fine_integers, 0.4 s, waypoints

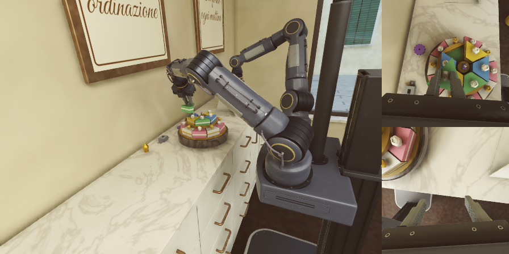R 392 -364 172, 1 0 -100, 23 -97 0, 76. L 576 -102 223, 7 -52 -85, -100 -3 -7, 18. Base. Camera 43 817 516, 46 -80 -38, -88 -47 -8
39191,-36432,17235,-31184,-3566,-87,7618,57640,-10156,22318,19480,-19363,6175,1766,0,0,0

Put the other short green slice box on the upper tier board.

39209,-36516,17197,-31177,-3563,-84,7618,55347,-18311,20860,15394,-21946,5385,1367,8,12,-3
